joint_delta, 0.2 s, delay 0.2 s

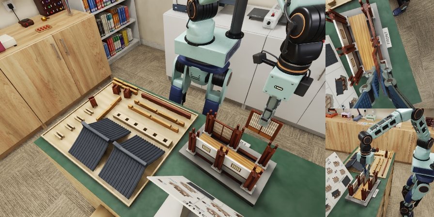R joints -56 35 -12 81 8 65 139, 412 415 232, 0 -1 -100, -99 11 0, 5. Torso joints 433. Base. Camera 880 407 691, -54 -43 -72, -57 82 -6

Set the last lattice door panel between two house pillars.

R499499500512500489499495
